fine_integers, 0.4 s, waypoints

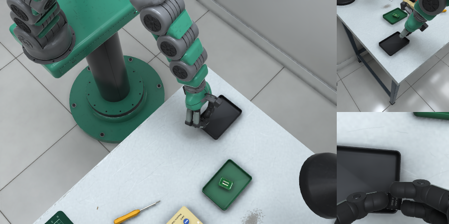R 649 -70 901, 39 -6 -92, 13 -98 12, 6, tips 0 -13 130, 12 5 129, -12 15 131. L 444 191 1142, 57 -52 -64, -67 -74 0, 126, tips 0 75 145, 12 -74 147, -12 -74 147. Camera 884 -450 1963, -29 28 -92, 71 70 -1
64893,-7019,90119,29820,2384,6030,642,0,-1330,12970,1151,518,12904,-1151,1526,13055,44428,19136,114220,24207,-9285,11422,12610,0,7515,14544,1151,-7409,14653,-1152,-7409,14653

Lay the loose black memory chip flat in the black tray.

66986,-1798,89139,29845,5127,6319,0,0,-853,12668,1152,398,12818,-1151,826,12755,44436,19133,114220,24198,-9287,11420,12610,0,7515,14544,1151,-7409,14652,-1152,-7409,14652
